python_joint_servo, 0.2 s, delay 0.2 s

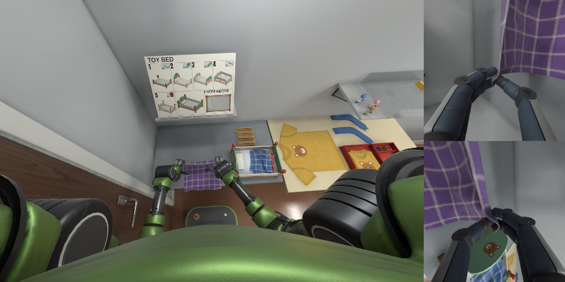R joints -32 -13 93 -3 -70 33, 444 -63 148, 76 3 -65, 65 -3 76, 0, tips 0 -5 146, 12 4 147, -12 5 147. L joints -3 -19 97 8 -69 -9, 440 167 147, 74 -20 -64, -65 3 -76, 0, tips 0 4 146, 12 -4 147, -12 -5 146. Torso joints 836. Base. Camera 97 -3 1063, 47 -3 -88, -6 -100 0
right.servo_j([-0.560, -0.231, 1.622, -0.058, -1.223, 0.582])
right.gripper.move(0.000)
right.move_thumb(0.000, -0.005, 0.146)
right.move_index(0.012, 0.004, 0.147)
right.move_middle(-0.012, 0.005, 0.147)
left.servo_j([-0.049, -0.336, 1.699, 0.134, -1.202, -0.156])
left.gripper.move(0.000)
left.move_thumb(0.000, 0.004, 0.146)
left.move_index(0.012, -0.004, 0.147)
left.move_middle(-0.012, -0.005, 0.146)
torso.move(0.836)
base.move(0.000, 0.000, 0.000)

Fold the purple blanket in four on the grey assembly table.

right.servo_j([-0.555, -0.221, 1.597, -0.057, -1.208, 0.577])
right.move_thumb(0.000, 0.012, 0.137)
right.move_index(0.012, -0.009, 0.141)
right.move_middle(-0.012, -0.010, 0.141)
left.servo_j([-0.048, -0.326, 1.673, 0.135, -1.188, -0.158])
left.move_thumb(0.000, -0.013, 0.137)
left.move_index(0.012, 0.011, 0.140)
left.move_middle(-0.012, 0.008, 0.141)
